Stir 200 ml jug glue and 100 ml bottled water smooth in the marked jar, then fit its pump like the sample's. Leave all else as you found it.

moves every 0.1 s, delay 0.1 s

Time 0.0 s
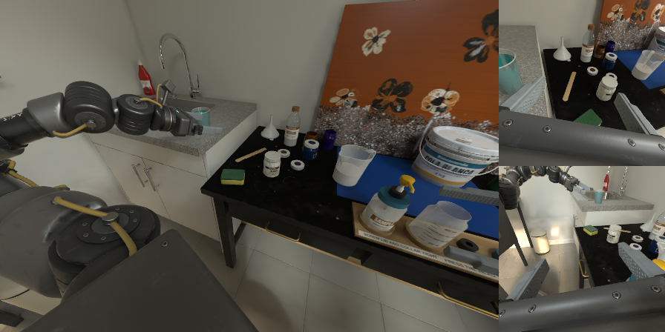C537 R585557295420521556551475582110e642581206 L469553385567537565567509426110e370536308 E543537

hold
R500499500 L500499500
R500496500e500496500 L500496500e500496500
R500491500e500491500 L500491500e500491500
R500486500e500486500 L500486500e500486500
R500482499e500482500 L500482499e500482500
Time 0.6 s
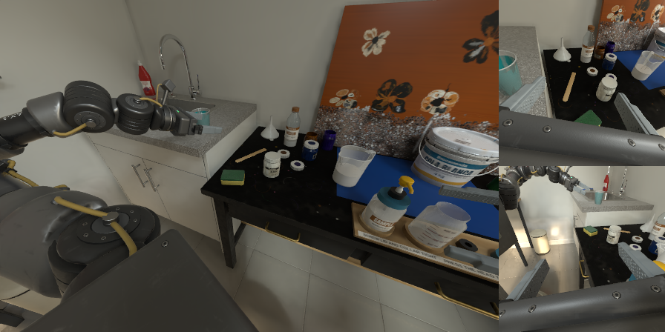C537 R585557295420521556551475582110e642581206 L469553385567537565567509426110e370535308 E543537

R500478500e500478500 L500478499e500479500
R500474500e500475501 L500474500e500476500
R500473500e501474501 L500472500e501475500
R500475500e501477501 L500475500e501477500
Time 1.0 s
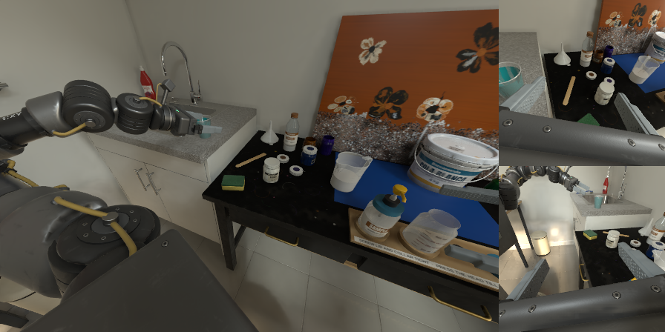C537 R585557295420522556551475582110e642580206 L469552385567537565567509426110e370535308 E543537

R500479500e500480500 L500479500e500480500
R500480499e499481500 L500480500e500480500
R500479500e500479500 L500478500e500478500
R500479500e500479500 L500479500e500479500
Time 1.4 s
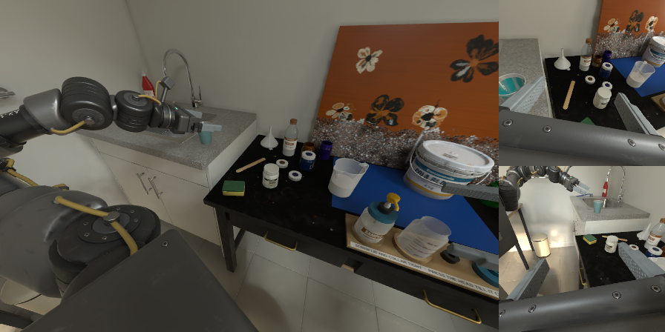C537 R585555295420521556551475582110e642580206 L469551385567537565567509426110e370535308 E543537

R500480500e500479500 L500480500e500480500
R500480500e500479499 L500480500e500480500
R500481500e500480499 L500480500e500480500
R500479499e500480500 L500479500e500480500
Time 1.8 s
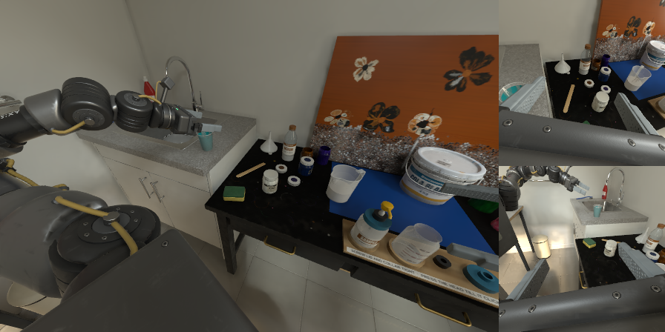C537 R585556295420522556551475582110e642579206 L469551385567537565567509426110e370534308 E543537

R500479499e500480500 L500479500e500480500
R500479500e500480500 L500480499e500480500
R500480500e500480500 L500480500e500479500
R500480500e500480500 L500480500e500479500
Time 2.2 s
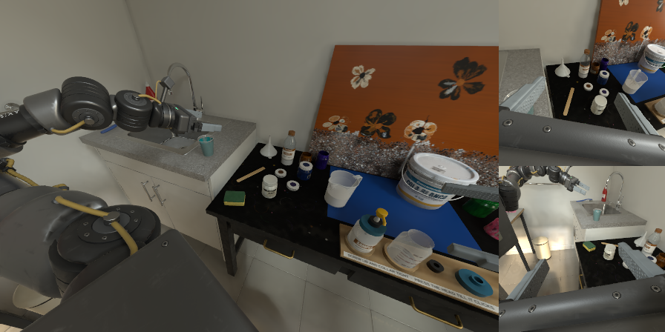C537 R585555295420522556551475582110e642579206 L469551385567537565567509426110e370535308 E543537

R500480500e500480500 L500479500e500479500
R500480500e500480500 L500480499e500480500
R500480500e500480500 L500480500e500480500
R500480500e500480500 L500480500e500480500
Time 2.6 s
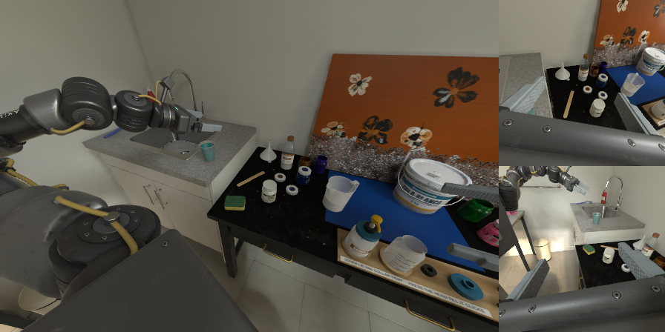C537 R585555295420522556551475582110e642580206 L469551385567537565567509426110e370535308 E543537

R500479500e500480500 L500479500e500480501
R500479500e500479500 L500479500e500479500
R500479499e500479500 L500479500e500479500
R500480499e500479500 L500480500e500479500
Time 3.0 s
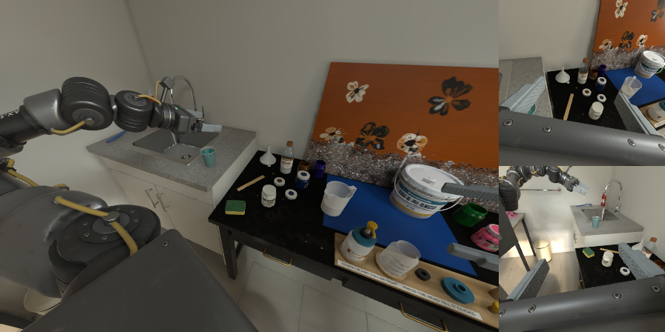C537 R585555295420521556551475582110e642580206 L469551385567537565567509426110e370535308 E543537

R500479500e500479500 L500479500e500479500
R500479500e500479500 L500479499e500479500
R500478500e500479500 L500478500e500479500
R500479500e500479500 L500479500e500479500
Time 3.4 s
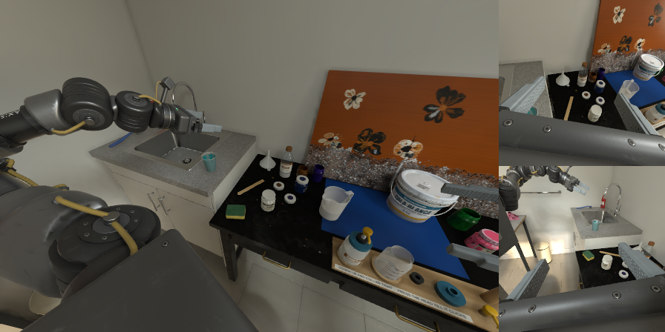C537 R585556295420522556551475582110e642580206 L469551385567537565567509426110e370535308 E543537

R500481500e500480500 L500481500e500480500
R500484500e499482499 L500484500e499481500
R500488500e499486498 L500488500e499484500
R500492500 L500492499
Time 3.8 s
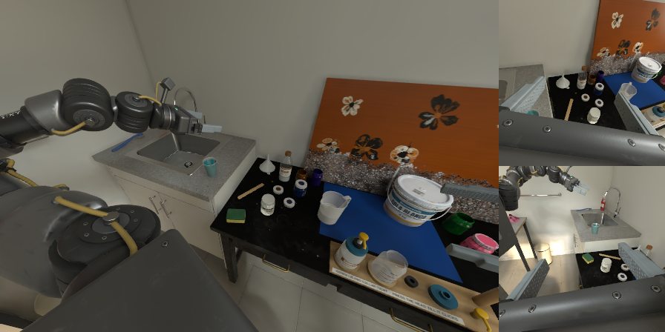C537 R585556295420522556551475582110e642580206 L468552386566537565567509426110e370535308 E543537

hold
hold
hold
hold
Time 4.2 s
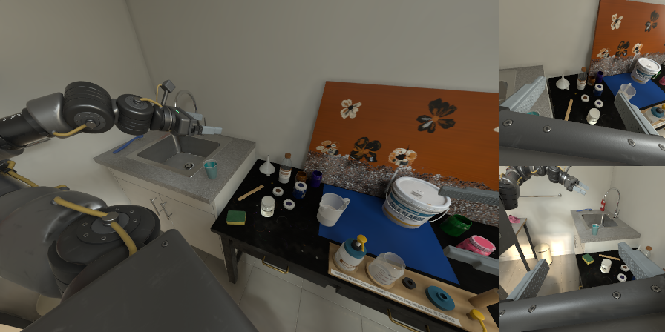C537 R585557295420522556551475582110e642581206 L469553385567537565567509426110e370536308 E543537

L500499500
hold
E489502
E463507
E429514
E397520
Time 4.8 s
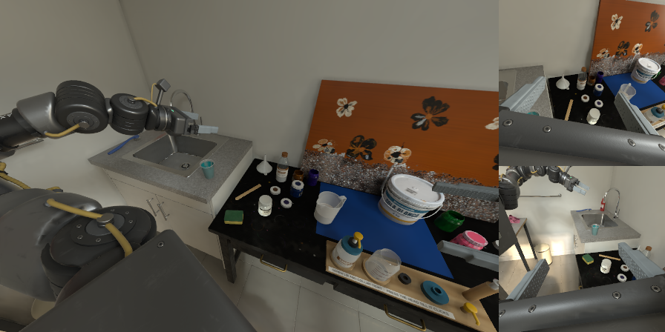C537 R582557298418522552547475585110e643580212 L462552384564537568570509429110e366535302 E541537

E376524
E372525
E385522
E414517
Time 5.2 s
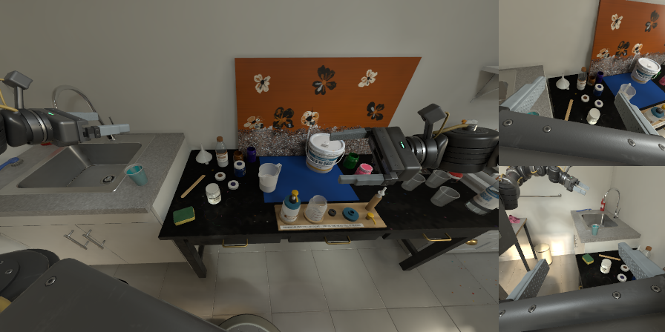C542 R543555328403522510505475597110e635579278 L397551351527537589594509468110e348533236 E514543

hold
hold
hold
hold
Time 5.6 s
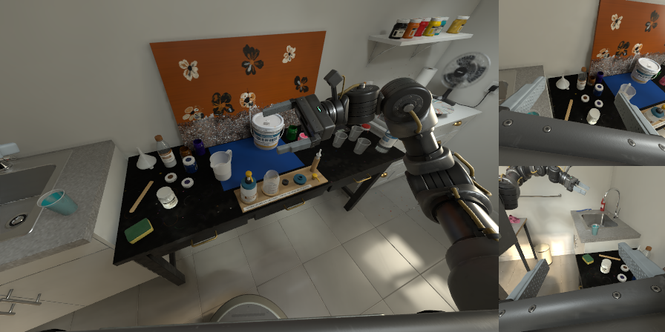C546 R513554337404522482477475594110e616577315 L367549317500537593600509496110e353532192 E497546

hold
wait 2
B500500498
B501500489
B503500474
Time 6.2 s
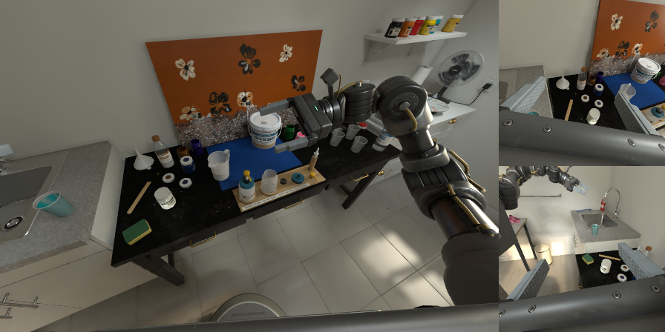C546 R512554337404522481476475594110e615577316 L366549316499537593600509497110e353532191 E497546

R502500500 L502500502 B506500457
B508500444
R503501502 L503500504 B509500434
B509499428
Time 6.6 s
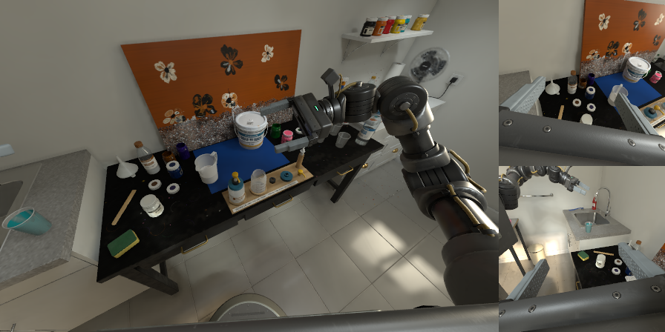C546 R513554337404522481476475594110e616577316 L366550316500537593600509497110e353532191 E497546

B509499425
R501499498 B509499425
B509499430
B508499438
